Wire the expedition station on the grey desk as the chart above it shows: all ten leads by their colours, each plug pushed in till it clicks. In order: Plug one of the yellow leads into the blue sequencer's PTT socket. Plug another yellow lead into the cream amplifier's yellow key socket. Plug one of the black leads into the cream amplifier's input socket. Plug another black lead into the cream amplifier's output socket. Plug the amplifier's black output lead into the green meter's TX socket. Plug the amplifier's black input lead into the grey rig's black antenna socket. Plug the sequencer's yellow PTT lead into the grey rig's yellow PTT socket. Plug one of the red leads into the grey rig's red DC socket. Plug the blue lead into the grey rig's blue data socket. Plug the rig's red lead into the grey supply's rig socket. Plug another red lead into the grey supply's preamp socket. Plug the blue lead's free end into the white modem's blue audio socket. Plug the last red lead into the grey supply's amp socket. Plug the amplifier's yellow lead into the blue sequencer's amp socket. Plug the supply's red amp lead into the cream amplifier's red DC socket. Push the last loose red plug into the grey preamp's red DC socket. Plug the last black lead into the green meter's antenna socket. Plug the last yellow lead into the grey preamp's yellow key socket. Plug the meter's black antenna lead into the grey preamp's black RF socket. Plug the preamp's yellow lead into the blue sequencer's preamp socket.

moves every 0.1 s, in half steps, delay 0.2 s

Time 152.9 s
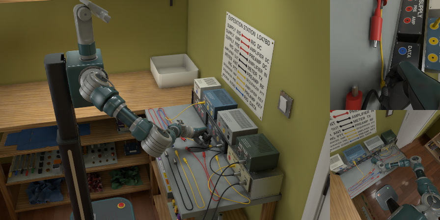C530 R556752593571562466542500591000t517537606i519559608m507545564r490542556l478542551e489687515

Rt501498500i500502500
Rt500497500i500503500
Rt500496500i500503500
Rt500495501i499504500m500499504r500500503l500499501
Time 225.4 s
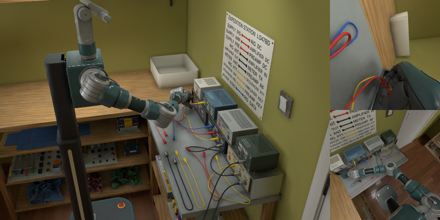C530 R538745683562576518477496597003t517534607i518559609m506545563r490544556l478542551e496692574

R503498501499498503500
R508498503498494505500
R511498504
R511498504501498502500
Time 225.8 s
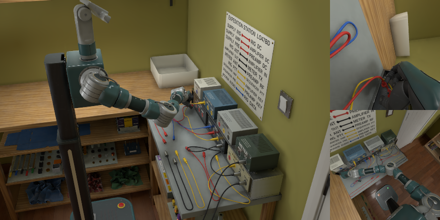C530 R539745683561577518476496597003t517534607i518559609m506545563r490544556l478542551e496692574

R510498502500498500500
R507498501
Rt502513492i503487492
R501500502500500500500t502516491i503485491
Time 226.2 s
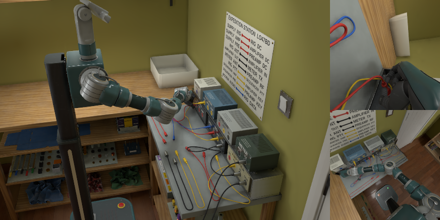C530 R541745684559578519474496596003t517534607i518559609m506545563r490544556l478542551e497688576

Rt502518490i503484489
Rt502520488i501482487
Rt502522486i503480485
Rt502523485i505479485
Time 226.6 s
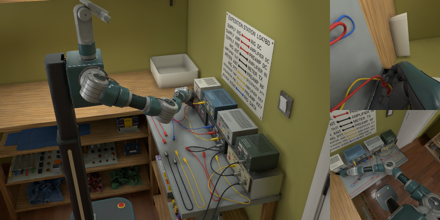C530 R542745684559578519474496596003t518534607i518558609m506545563r490544556l478542551e498688576

Rt502524484i505478484
hold
R497500499
R490500498
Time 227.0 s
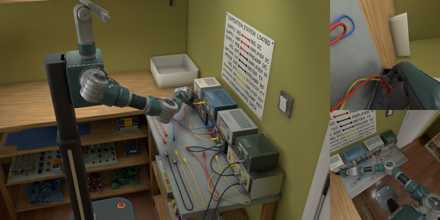C530 R542745684559578519474496596003t518534607i518558609m506545563r490544556l478542551e498688576

R486500498t503523485i505479485
R483500497500502500500t502519488i504483488m500500499l500500499
R484498498t501515492i503487492r500500499
Rt501512493i503488493
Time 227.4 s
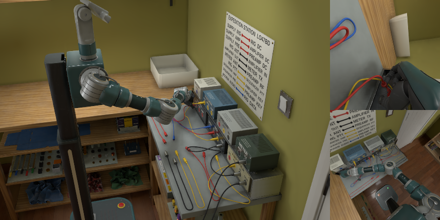C530 R540745684559578519474496597002t518534607i518558609m506545563r490544556l478542551e497689575

R496498500
R497500499l500500501
hold
hold
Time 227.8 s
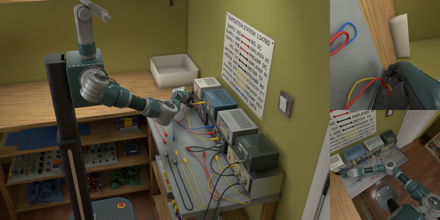C530 R539745683559578519475496597002t517535606i523558609m506545562r490543555l478542550e497690574

R501500502501506497500
R506502504501514493500
R507502506502518490500
R509500505503520488500t502512494i497488492m500500501r500500501
